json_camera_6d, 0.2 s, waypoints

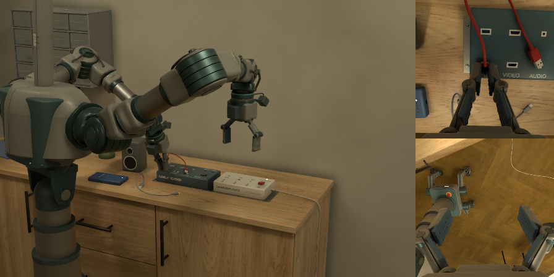R 95 24 1706, -1 96 29, 73 20 -65, 96. L -161 100 2180, 17 78 61, 90 13 -42, 9. Base. Camera 785, 0 -96 -29
{"right": {"position": [0.095, 0.024, 1.706], "rotation": [0.682, -0.206, 0.702, 0.732, 0.202, -0.651], "gripper": 0.096}, "left": {"position": [-0.161, 0.100, 2.180], "rotation": [0.403, -0.615, 0.677, 0.900, 0.131, -0.416], "gripper": 0.009}, "base": [0.000, 0.000, 0.000]}

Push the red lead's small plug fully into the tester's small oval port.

{"right": {"position": [0.095, 0.024, 1.706], "rotation": [0.682, -0.206, 0.702, 0.732, 0.201, -0.651], "gripper": 0.096}, "left": {"position": [-0.160, 0.100, 2.180], "rotation": [0.399, -0.617, 0.679, 0.902, 0.130, -0.412], "gripper": 0.000}, "base": [0.000, 0.000, 0.000]}
